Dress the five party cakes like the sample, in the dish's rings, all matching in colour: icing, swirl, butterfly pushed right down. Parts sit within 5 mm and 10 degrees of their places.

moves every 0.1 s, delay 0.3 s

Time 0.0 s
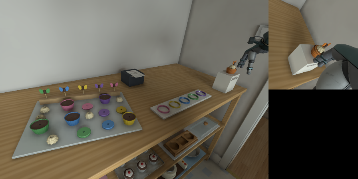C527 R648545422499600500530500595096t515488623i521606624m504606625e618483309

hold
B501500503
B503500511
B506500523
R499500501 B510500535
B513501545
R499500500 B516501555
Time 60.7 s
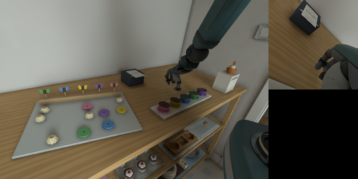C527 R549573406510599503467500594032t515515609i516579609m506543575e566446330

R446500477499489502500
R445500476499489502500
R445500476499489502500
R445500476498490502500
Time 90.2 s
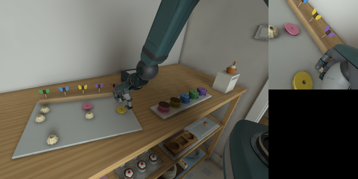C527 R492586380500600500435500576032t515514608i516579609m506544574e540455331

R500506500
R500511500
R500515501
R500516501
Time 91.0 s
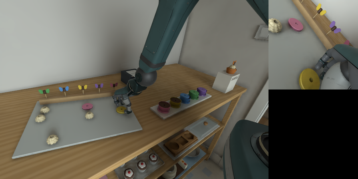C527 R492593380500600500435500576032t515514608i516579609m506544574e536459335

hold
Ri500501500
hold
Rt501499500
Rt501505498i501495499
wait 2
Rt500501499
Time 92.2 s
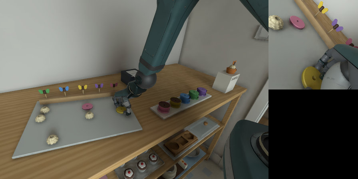C527 R492594380500600500435500576027t516518606i516576608m506544574e536460335

R503485500i500496499m500500497
R507477502500501500500i500496499m500500497
R515473504500503500500m500500497
R528473507500506500500
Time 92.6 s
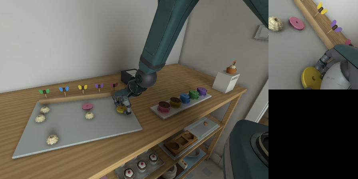C527 R492591380500600500435500576026t516518607i517575608m506544570e537458333

R539478511500509500500m500500497
R547485513500511500500
R552491515500513500500
R555496515500513499500
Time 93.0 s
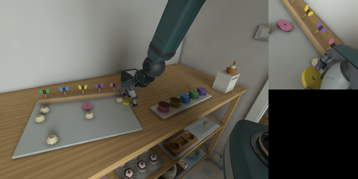C527 R503580383500600500441499581026t516519607i516575608m506544566e547450328

R556499516500514499500
R556500516500514499500
R557500516500514499500
R557501516500515499500
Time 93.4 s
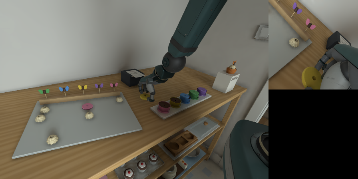C527 R524578388499600500457500590026t516519607i516575608m506544565e557447328

R555503515500514500500
R550504513500513499500
R542505511500510499500
R531508508500507499500
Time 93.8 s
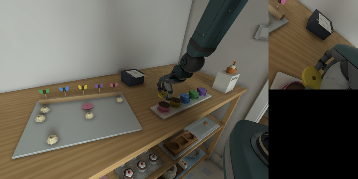C527 R545578394499600500477500597026t516519607i516575608m506544565e565446330

R520508505500505499500
R511505503
hold
hold
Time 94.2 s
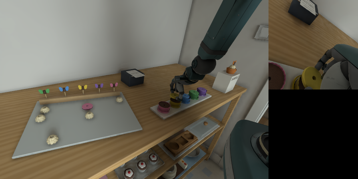C527 R558581397500600499488501599026t516519607i516575608m506544565e570448334

hold
R500505500
R500509499
R500510500
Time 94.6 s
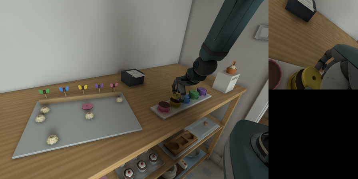C527 R559581398500600500489500599026t516519607i516575608m506544565e570448334

R500508500
R500505500501500500500
hold
hold
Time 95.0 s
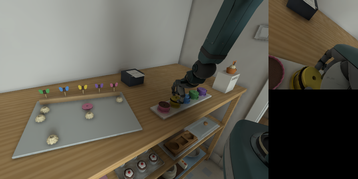C527 R559585398500600500489500599026t516519607i516575608m506544565e570450338

hold
R500499500t500502500i500498500
R499497500t500499500i500499500
R496491499500499500500t499498501i500502500
R490485498500498500500t499496502i499504501
R476484496500494500500
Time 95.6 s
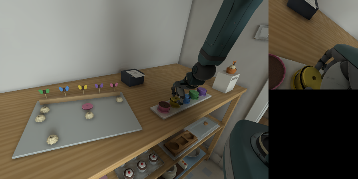C527 R559585398500600500488500599026t516519607i516575608m506544565e570450338

R462487495500490500500t500498501m500500503
R450492493499487500500m500500506
R443495492499486500500m500500506
R439497492500485500500m500500505
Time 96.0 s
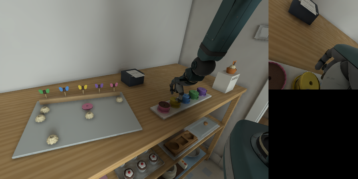C527 R552580397500600501482499598032t515515609i516579609m506544565e567447332

R438499491500485500500m500500504
R438500490500486501500
R438501490500487501500
R438500490500487501500
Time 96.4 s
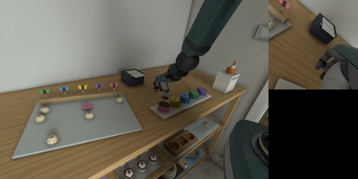C527 R530578394501600500462500593032t515515609i516579609m506543572e558447330

R438500490500487501500
R438500490500488501500
R439501490500488501500
R439500490500489501500
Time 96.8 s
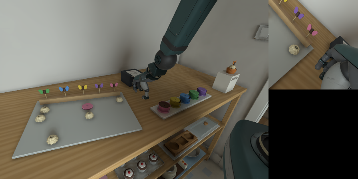C527 R506578391500600500445500584032t515515609i516579609m506543574e548450330

R439500490500490501500
R439502489500490501500
R440505490500491500500
R446509491500492500500
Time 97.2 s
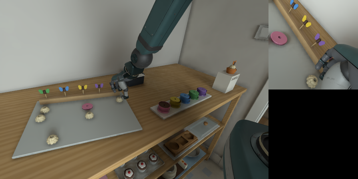C527 R481578387500600500432500574032t515515609i516579609m506543574e538455330

R454513492500494501500
R469516494500496501500
R482517496
R492511498500499501500
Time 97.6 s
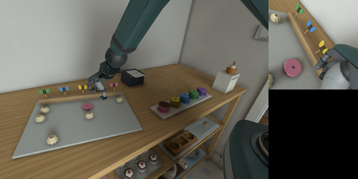C527 R459580384501600500424501564032t515515609i516579609m506543574e526463330

hold
R500500500
hold
R500501500
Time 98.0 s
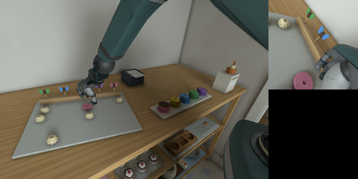C527 R452586383500600500422500562032t515515609i516579609m506543574e523468331

R500506500
R500511500
R500515501
R500515501
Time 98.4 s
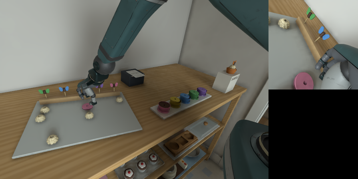C527 R452587383500600500422500562032t515515609i516579609m506543574e522468331

R501513500
R501509500
R500505500
hold
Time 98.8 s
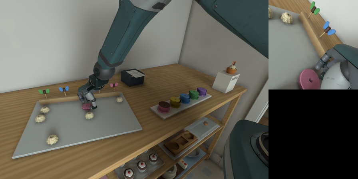C527 R452593383500600500422500562032t515515609i516579609m506543574e520472333

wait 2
Rt501504498i501495499
hold
Rt501504498
Rt500499501i500501500
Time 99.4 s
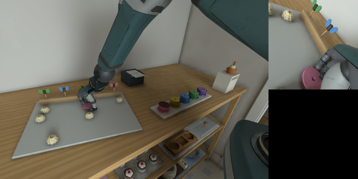C527 R452593383500600500422500562032t515515608i516579609m506543574e520473334

Rt500501501i500499500m500500498
Rm500500497
R500499500t500505498i500495498m500500497
R501494500m500500497
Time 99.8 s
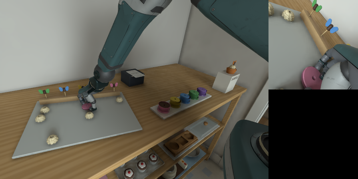C527 R452594383500600500422500562028t516517607i516576608m506543574e520473334

R502488500500500500500m500500497
R506480500m500500497
R511474501500501500500m500500497
R523473501500503500500m500500497
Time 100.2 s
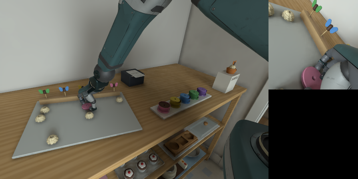C527 R452592383500600500422500562026t516518607i516575607m506544570e521471333

R536475502500505500500m500500497
R546481502500506500500
R551488502500507500500
R554495503499508499500
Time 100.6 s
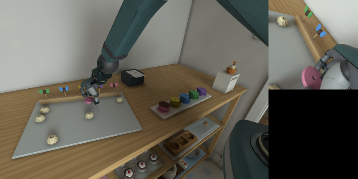C527 R459582383500600500424500565026t516519606i516575607m506544566e529461330

R555498503499509499500
R556500503500509499500
R556500503500509499500
R556500504500510499500
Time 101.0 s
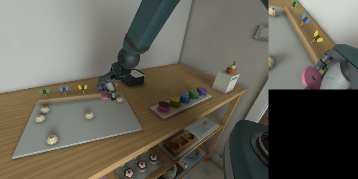C527 R480578384500600500431500572026t516519606i516575607m506544565e540453328

R556500504500511500500
R556501504500512500500
R557501504500512499500
R557501504500512499500
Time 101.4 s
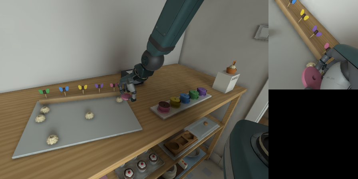C527 R502578384500600500442500581026t516519606i516575607m506544565e549448327

R556502504500513499500
R551503504500512499500
R544505503500511499500
R533507503500508499500
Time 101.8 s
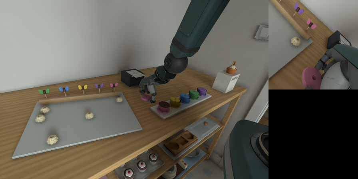C527 R525578385499600500457499590026t516519606i516575607m506544565e558445327

R523508502500505499500
R513506502500503499500
hold
hold
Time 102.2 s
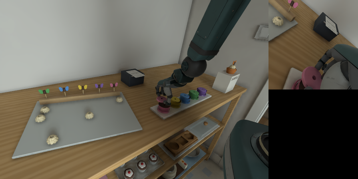C527 R540580385500600500469500595026t516519606i516575607m506544565e563446329

hold
hold
hold
R500505499
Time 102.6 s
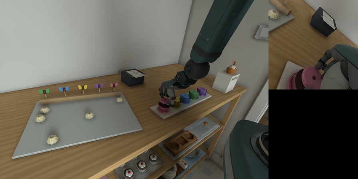C527 R542581386500600500471500596026t516519606i516575607m506544565e563446330

R500509499
R500511499
R500509500
hold
R500501500500500500500
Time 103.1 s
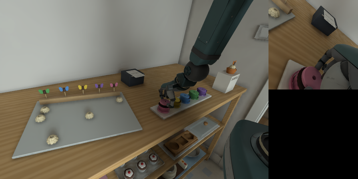C527 R542584385500600500471500596026t516519606i516575607m506544565e562448333

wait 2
Rt500501500i500498500
R500498500t500501500i500499500
R500492500t499498501i500502500
R500486500t499496501i499503501
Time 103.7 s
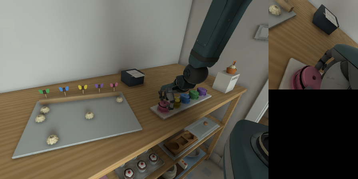C527 R542585386500600500471500596026t516519606i516575607m506544565e562449334

R500480499
R500477499t500498501m500500502
R500478500m500500506
R500483500i500501500m500500506
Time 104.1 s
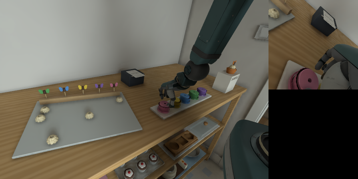C527 R542580386500600500471500596030t515516608i516578608m506544565e564445329

R500491500m500500506
Rm500500504
Rt500499500
hold
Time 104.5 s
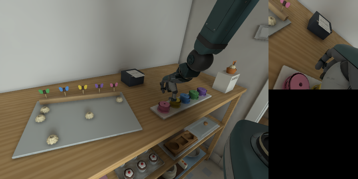C527 R542573385500600500471500596031t516515608i516579609m506543571e566442321

Ri500500501m500500501
Rt500498503i499503505
Rt502492511i499511513
Rt501483515i499520514
Rt497479511i501518509
Rt499483504i501513502
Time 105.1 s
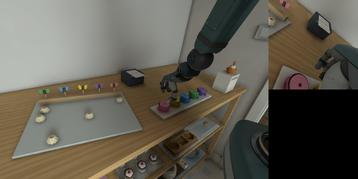C527 R542573385500600500471500596035t516513610i515582612m506543574e566442321

Rt500490500
Rt500496499
hold
R499498501t499510501i500495501
